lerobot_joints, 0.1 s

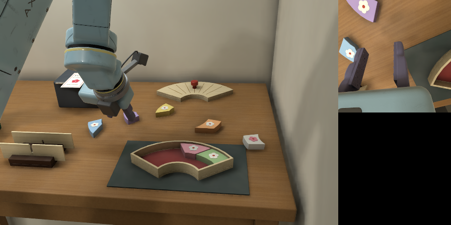R joints 40 35 40 129 -114 29 -81, 530 -78 56, 45 -12 -88, -26 -96 0, 42. Torso joints 515. Camera -90 -276 403, 87 15 -47, 15 -99 -5
{"j1.pos": 39.6, "j2.pos": 35.5, "j3.pos": 40.1, "j4.pos": 129.0, "j5.pos": -114.3, "j6.pos": 29.2, "j7.pos": -80.8, "grip.pos": 58, "t1.pos": 514.9}

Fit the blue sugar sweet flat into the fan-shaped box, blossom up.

{"j1.pos": 37.6, "j2.pos": 35.8, "j3.pos": 38.1, "j4.pos": 126.7, "j5.pos": -112.5, "j6.pos": 18.4, "j7.pos": -92.5, "grip.pos": 58, "t1.pos": 514.9}
